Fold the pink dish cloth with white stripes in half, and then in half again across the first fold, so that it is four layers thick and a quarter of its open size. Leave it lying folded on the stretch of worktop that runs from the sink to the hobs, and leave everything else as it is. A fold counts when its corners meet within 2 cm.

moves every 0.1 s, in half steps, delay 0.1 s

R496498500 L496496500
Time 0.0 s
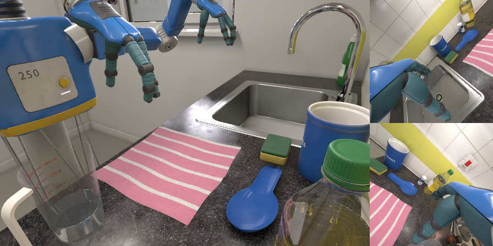C527 R474529347500600500576500435096t515488623i521606624m504606625e391496310 L523527451500600500424500565096t515512623i521394624m504394625e475531524

Re496484502
Re488456509
Re481436513
R496496500e479430517
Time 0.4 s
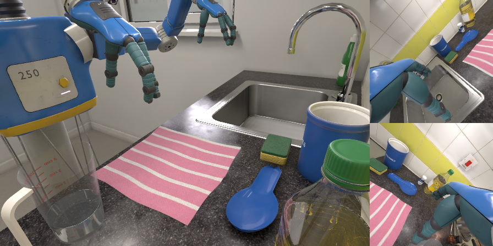C527 R474529347500600500576500435096t515488623i521606624m504606625e390492310 L523527451500600500424500565096t515512623i521394624m504394625e475531524

Re479428523
Re481430527
Re483440525
hold
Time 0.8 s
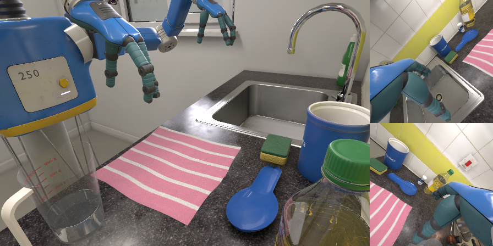C527 R473529347500600500576500435096t515488623i521606624m504606625e385479314 L523527451500600500424500565096t515512623i521394624m504394625e475531524

hold
hold
hold
R488506509500498500500t500510501i500490501m500489500 L485498477500498500500t500490501i500510501m500511500
R481516517t500512501i500488501m500488500 L472500451t500489501i500512501m500512500
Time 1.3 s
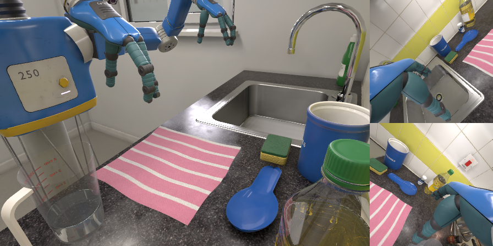C527 R474529347500600500576500435096t515488623i521606624m504606625e384475316 L523527451500600500424500565096t515512623i521394624m504394625e475531524

R475536523500496500500t500513501i500487500m500488500 L457504424500496500500t500487501i500513500m500512500
R475552519500496500500t500512500i500489500m500488500 L448510406500496498500t500488500i500511500m500512500
R479564517500494500500t500512500i500488500m500488500 L446520398500494498500t500488500i500512500m500512500
R485566513500494498500t500511500i500488500m500488500 L448528400t500488500i500512500m500512500
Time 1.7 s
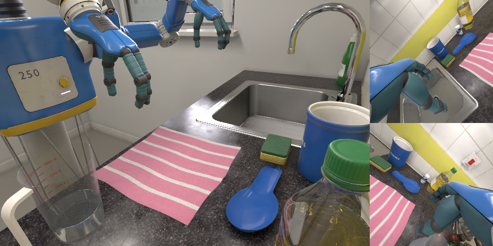C527 R470535351500600500578500437072t515503625i521589625m504591625e384477315 L517528440500600500422500563072t515497625i521411625m504409625e477524522

R490554508t500511500i500488500m500488500 L459530422498496500500t500489500i500512500m500512500
R492538506500496500500t500510500i500489500m500488500 L468526445t500490500i500511500m500512500e496424490
R494528504t500509500i500495500m500495500 L476522461498498500500t500491500i500505500m500505500e490424490
R494526504t500502500i500496500m500495500 L479520469498498500500t500498500i500504500m500505500e472392489
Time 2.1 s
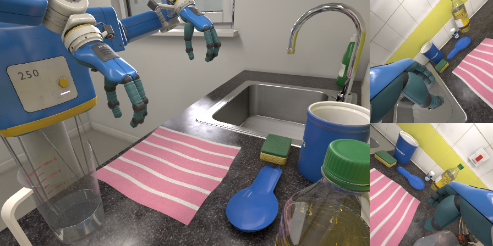C527 R468546352500600500579500439042t515517625i521574626m504575625e386481313 L509534424501600501420500561042t515483625i521426625m504425625e479508519

R494528502500498500500t500503500 L481524467498496500500t500497500e447344472
R492540502502496500500t500503499i500497499m500498499 L474540453498496500500t500498499i500503499m500502499e439318439
R492554502t500503500i500499500m500499500 L467560439500496500500t500497500i500501500m500501500e456336400
R492566500500496498500t500505499i500497499m500498499e514528495 L463580434500496500500t500495499i500503499m500502499e491390384
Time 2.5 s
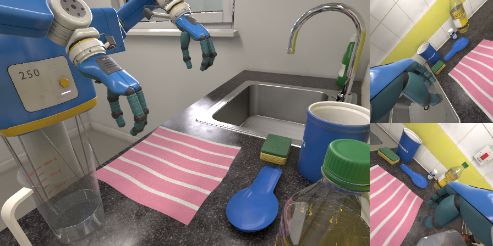C527 R468552353499600500581500441033t515522624i521570625m504570625e387484312 L506540418501600500419500559033t515478624i521430625m504430625e470482514

R496570500500494498500t500501500i500501500m500500501 L467594439500496500500t501490498i500507499m500504499e525450391
R496570502500494500500 L476604453498496500500t500501500i500499500m500499500e550498410
R498570506500494500500m500501500 L481608467498496500500t499503501m500498501e563530423
R498564506t500499500 L485602479498494500500t499505501e561542435
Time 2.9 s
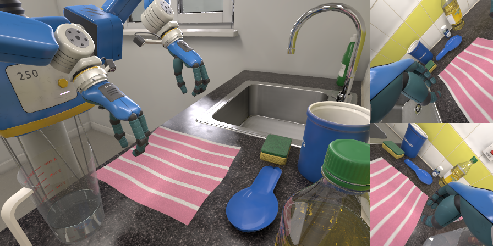C527 R467565353500600500582500443030t515525624i521569625m504570626e390489311 L500556406500600501418500557023t516471623i521435624m504432624e472467494

R496556504500494500500 L489590486498494500500
R496542500 L494572492
R496534498500496500500 L496556496498496500500
R496518500 L496530498
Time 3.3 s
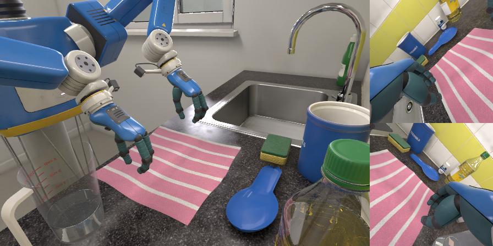C527 R467576354500600500584500446031t515524624i521570625m504570625e392496311 L498575403500600501416499554031t515476624i521431625m504430625e481474482

hold
hold
hold
hold
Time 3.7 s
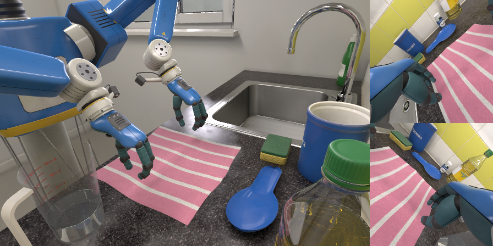C527 R467579354500600500585500447031t515524624i521570625m504570625e393498310 L498579403500600500415500553031t515476624i521431625m504430625e483475479

R498498498
hold
R498496496 L496494500
hold
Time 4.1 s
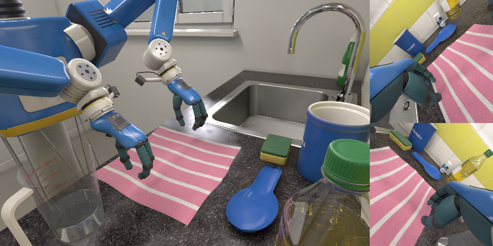C527 R467579354500600500585500447031t515524624i521570625m504570625e393498310 L498579403500600500415500553031t515476624i521431625m504430625e483475479

hold
R496496500
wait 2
L498496500
L502492504500500498500
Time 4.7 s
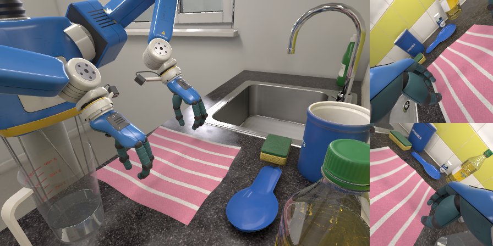C527 R467579353500600500585500447031t515524624i521570625m504570625e392498310 L498579403500600500415500553031t515476624i521431625m504430625e483475480

L510486510500500496500
L521476519500498492500
L529468529502496490500
L538460536501496488500
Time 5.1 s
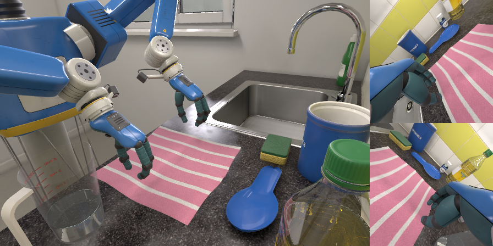C527 R467579353500600500585500447031t515524624i521570625m504570625e392498310 L501576405503600500415502552031t515476624i521431625m504430625e482475482

L540456544501496488500e481500561
L542452548499496486500e477506569
L538452552499496488500e477516575
L534456553500498490500e478530583
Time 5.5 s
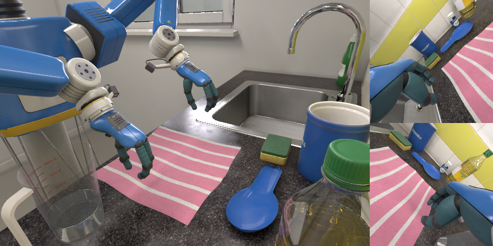C527 R467579354500600500585500447031t515524624i521570625m504570625e392498310 L509568413511599500414509550031t515476624i521431625m504430625e479475494

L526462551500500492500e480544583
L516472541498502494500e483558579
L505480532498506496500e489570573
L499492520496506500500
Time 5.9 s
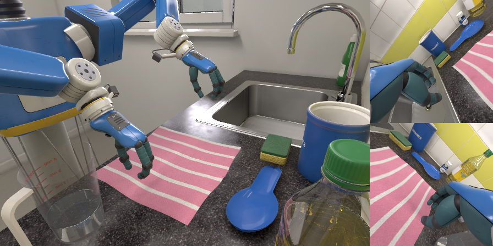C527 R467579354500600500585500447031t515524624i521570625m504570625e392498310 L514562421515599500414513550031t515476624i521431625m504430625e475484510

L495506512496504502500e508608550
L498520510496498504500e514626537
L498530504496492504500e519638521
R498498500 L496540498498488506500e522636501
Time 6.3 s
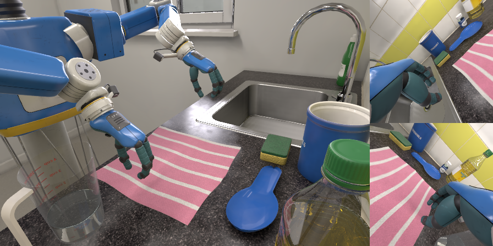C527 R467579354500600500585500447031t515524624i521570625m504570625e392498310 L514564424514599496415514551031t515476624i521431625m504430625e476503521

L487542485500490508500e525636483
L477542471500494510500e525630469
L468538459502498510500e526620453
L462534452502502510500e524612443
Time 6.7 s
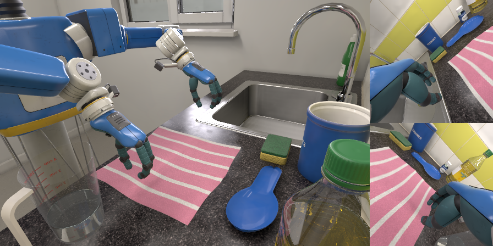C527 R467579354500600500585500447031t515524624i521570625m504570625e392498310 L512572421508600496412509546031t515476624i521431625m504430625e480528519

L458526446502506508500e521598435
L458520446502506508500e517586435
L458514448502506506500e515568433
L460510454504508506500e513556437
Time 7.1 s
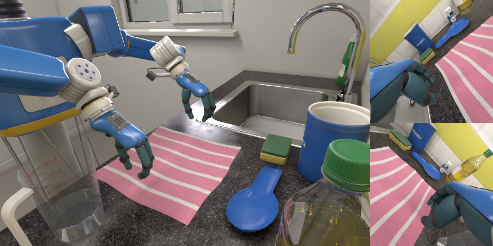C527 R467579354500600500585500447031t515524624i521570625m504570625e392498310 L505578412503600498413503549031t515476624i521431625m504430625e484547508

L462506460504508504500e512544445
L469502469502506502500e506534458
L477500479500504500500e503522470
L486498489
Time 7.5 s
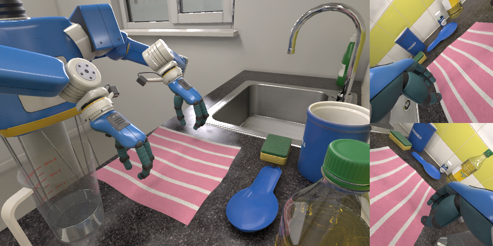C527 R467579353500600500585500447031t515524624i521570625m504570625e392498310 L499579404500600500415500552031t515476624i521431625m504430625e486556498

L492498494500502500500
hold
L498496500
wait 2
R496516500 L498514500
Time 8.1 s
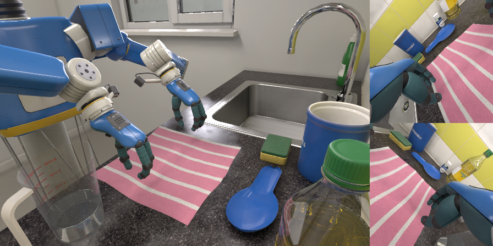C527 R467579354500600500585500447031t515524624i521570625m504570625e392498310 L497579403500600500415500553031t515476624i521431625m504430625e486558496

R492542502 L498538500
R492558502 L498554500
R494556502 L496554502
R498544502 L496542500
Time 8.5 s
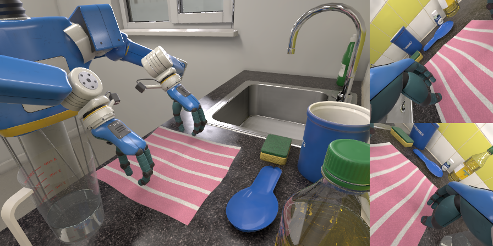C527 R466585354500600500585500447031t515524624i521570625m504570625e394502310 L498585403500600500415500553031t515476624i521431625m504430625e484560497

R496534500500500498500 L496530500500500500500
R496520500 L498516500
hold
Rt500502500i500499500
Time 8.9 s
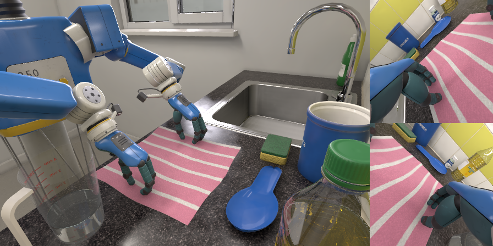C527 R466591354501600500585499447030t515525624i521570625m504570625e395506310 L497591404500600500415501553031t515476624i521431625m504430625e482562499

Rt501506500i500496500m500498500 L500508500502500502500i500500501
Rt501508498i500495499m500497499
Rt501507499
Rt500503500m500499500 Li500499500
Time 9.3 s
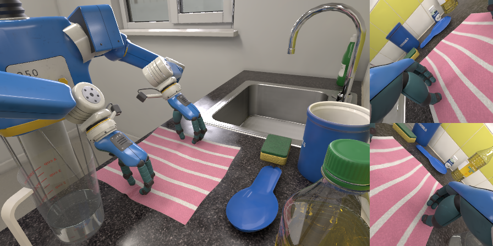C527 R466591354501600500585499447024t515529623i521567625m504568625e395507310 L497591404501600500415501553030t515476624i521431625m504430625e482562498

Rt500498501i500501501
Rt500497501 Lt501501501
Li500498501
Rt500498501m500500501 Lt501497500i500503500m500504500
Rt500503500i500498500m500498500 Lt500495500i500505500m500505500
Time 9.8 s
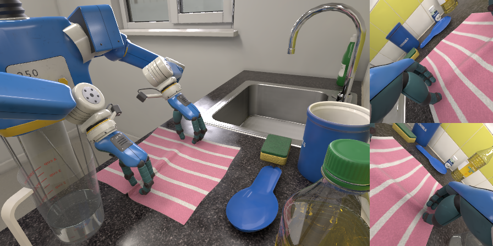C527 R466591354501600500585499447019t516532623i521565625m504567624e395507310 L497591404500600500415501553030t515476624i521431625m504430625e482562498

R500506498t501509498i500494498m500496499 L500510500i500506500m500505500
Rt501511497i500492498m500495499 Lt500495500i500505500m500505500
R500506498 Lt500495500i500505500m500505500
Rt500505498i500496499m500497500 Lt500495500i500505500m500505500
